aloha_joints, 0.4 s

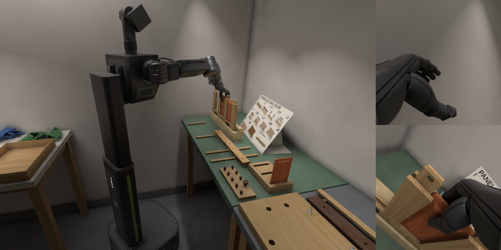R joints 94 13 -123 57 71 -53 83, 705 -140 224, 1 0 -100, 92 -40 1, 8, tips 12 26 104, 17 47 106, 3 47 105, -10 44 102, -24 44 92. L joints -3 32 -15 137 127 45 -64, 499 220 415, 95 -29 -12, -29 -66 -69, 62, tips 13 -2 104, 18 -77 105, 3 -77 106, -11 -78 102, -23 -78 91. Torso joints 924. Base. Camera -491 -989 640, 64 66 -39, 72 -69 0
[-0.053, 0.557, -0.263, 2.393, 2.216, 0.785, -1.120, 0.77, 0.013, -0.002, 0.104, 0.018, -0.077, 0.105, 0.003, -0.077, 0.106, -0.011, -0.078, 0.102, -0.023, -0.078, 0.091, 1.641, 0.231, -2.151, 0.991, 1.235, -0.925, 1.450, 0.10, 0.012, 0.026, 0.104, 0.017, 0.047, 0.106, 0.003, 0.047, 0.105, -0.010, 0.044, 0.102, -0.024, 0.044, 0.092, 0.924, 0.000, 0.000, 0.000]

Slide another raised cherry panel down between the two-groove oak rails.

[-0.051, 0.557, -0.263, 2.392, 2.216, 0.785, -1.120, 0.77, 0.013, -0.002, 0.104, 0.018, -0.077, 0.105, 0.003, -0.077, 0.105, -0.011, -0.078, 0.102, -0.023, -0.079, 0.091, 1.639, 0.231, -2.152, 0.990, 1.234, -0.924, 1.451, 0.14, 0.013, 0.024, 0.105, 0.017, 0.050, 0.106, 0.002, 0.049, 0.105, -0.010, 0.047, 0.102, -0.024, 0.045, 0.091, 0.924, 0.000, 0.000, 0.000]
